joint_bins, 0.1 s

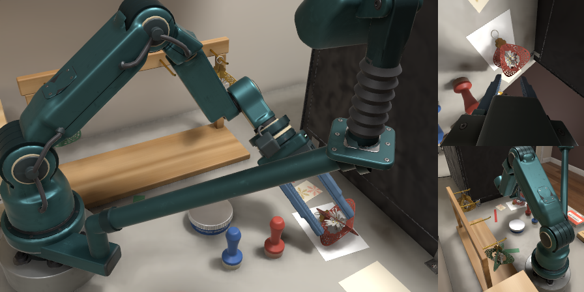R joints 45 44 108 -87 46 21, 158 -395 65, -30 -72 -63, 27 -70 66, 43. Camera -378 -377 578, 76 24 -60, 31 -95 2

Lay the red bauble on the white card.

123 119 129 140 131 117 199
